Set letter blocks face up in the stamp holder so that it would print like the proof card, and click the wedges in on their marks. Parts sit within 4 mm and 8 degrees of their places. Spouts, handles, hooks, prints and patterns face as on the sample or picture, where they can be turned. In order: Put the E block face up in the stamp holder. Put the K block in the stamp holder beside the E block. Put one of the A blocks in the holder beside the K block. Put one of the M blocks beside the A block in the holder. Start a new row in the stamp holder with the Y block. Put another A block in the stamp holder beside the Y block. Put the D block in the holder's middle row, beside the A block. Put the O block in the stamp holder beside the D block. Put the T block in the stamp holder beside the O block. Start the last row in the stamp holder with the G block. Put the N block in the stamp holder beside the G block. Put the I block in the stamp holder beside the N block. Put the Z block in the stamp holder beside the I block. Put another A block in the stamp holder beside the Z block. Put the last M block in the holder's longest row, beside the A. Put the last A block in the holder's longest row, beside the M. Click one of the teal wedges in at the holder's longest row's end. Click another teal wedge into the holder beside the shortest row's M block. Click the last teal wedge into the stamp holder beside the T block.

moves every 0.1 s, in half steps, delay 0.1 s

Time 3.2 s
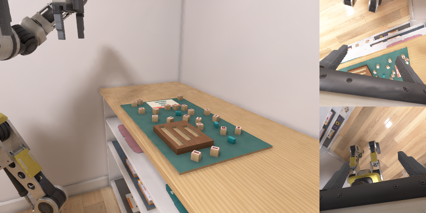C519 R411504362500600500478500402110e364462307 L429508440500600500522500598110e417466508

B508500475
R501500501 L499500501 B504500490
L498500504 B508500499
B519500502
B533500502
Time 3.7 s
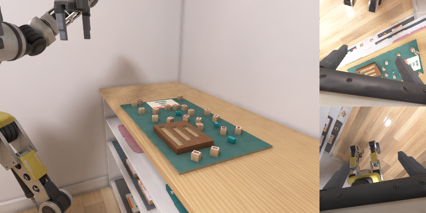C519 R413503357500600500472500404110e365462305 L436507434500600500528500596110e427466504

B545500502
B554500501
B560500501
B563500502
B564501502
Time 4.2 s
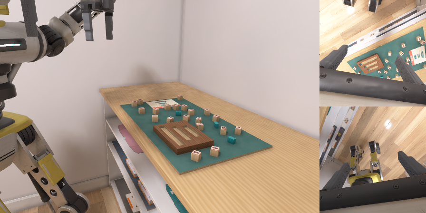C519 R438504350500600500473500404110e393462298 L461508427500600500527500596110e454466496

B561501502
B556500502
B547500502
B537500501
B525500501
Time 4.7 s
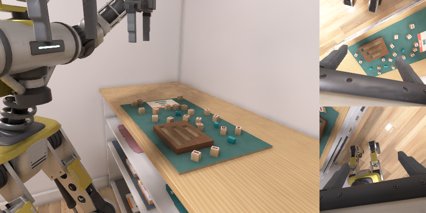C519 R468504343500600500473500404110e421462290 L490508419500600500526500596110e480466489

B512500500
hold
hold
hold
hold
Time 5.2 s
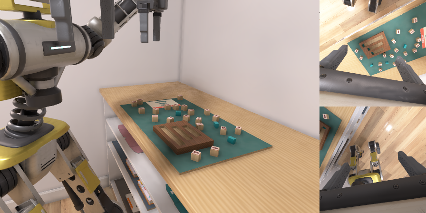C519 R472504342500600500474500404110e424462290 L494508418500600500526500596110e483466489

hold
hold
L503500503500494500460
L507502504500482500460
L518508510500456500460
